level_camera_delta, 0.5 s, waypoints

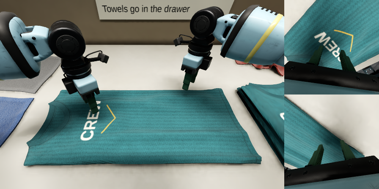R 178 348 373, 0 99 -11, 63 9 77, 49. L -169 348 270, -1 99 -10, 62 -8 -78, 49. Base. Head 0 48. Camera 1213, 0 74 67, 100 0 0

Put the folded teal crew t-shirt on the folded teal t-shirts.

R383504491507567494503 L613503403508433504503 B500500500
